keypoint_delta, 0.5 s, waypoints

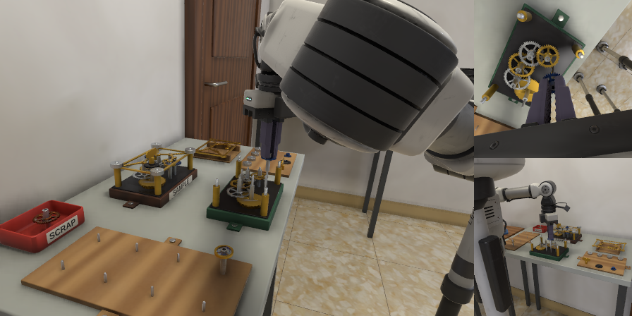R 76 181 578, 0 100 0, 88 0 47, 8. Base. Camera 294, 2 33 94, 100 -6 0

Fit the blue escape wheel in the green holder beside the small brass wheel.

R500512500504501502496501498 B500500500
